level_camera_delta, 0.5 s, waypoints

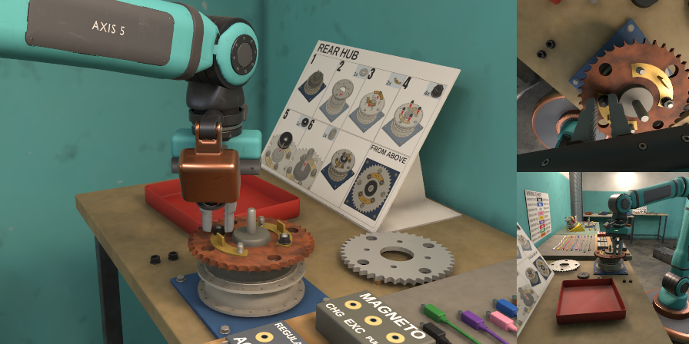R -52 334 783, 0 100 0, 100 0 -5, 17. Base. Camera 438, 0 32 95, 100 0 0

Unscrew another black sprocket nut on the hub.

R501500500500409500483 B500500500
